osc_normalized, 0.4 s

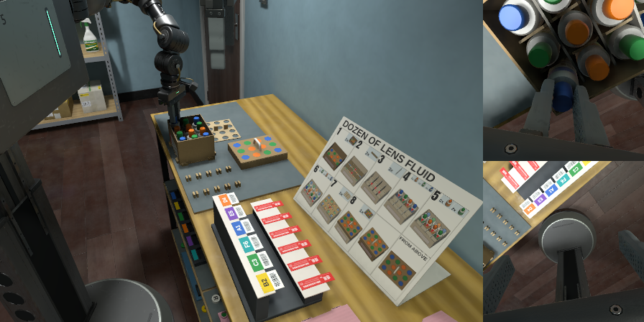R 521 -82 562, 0 0 -100, 0 -100 0, 110. L 251 482 126, 0 1 -100, -31 -95 0, 21. Base. Camera 599 -632 730, -7 81 -58, 100 9 1

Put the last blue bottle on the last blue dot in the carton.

[0.000, 0.000, 0.000, 0.000, 0.000, 0.000, -1.00, -0.004, -0.002, -0.112, -0.012, 0.003, -0.001, 0.37, 0.000, 0.000, 0.000]
